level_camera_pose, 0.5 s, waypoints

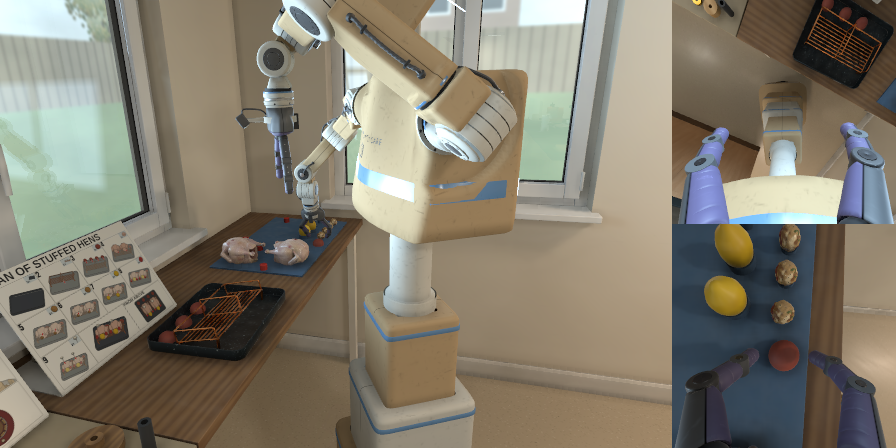R -91 606 1687, 10 90 43, 97 0 -23, 58, tips 0 -38 146, 0 37 146. L -114 206 921, 0 100 0, -24 0 97, 126, tips 0 75 146, 0 -74 147. Base. Camera 659, -1 32 95, 100 3 0
R477652672510590543597500477058t500500500i500500500 L471551480500600500476500597126t500500500i500500500 B500500500

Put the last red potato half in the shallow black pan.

R477659671510590543597500478058i500501500
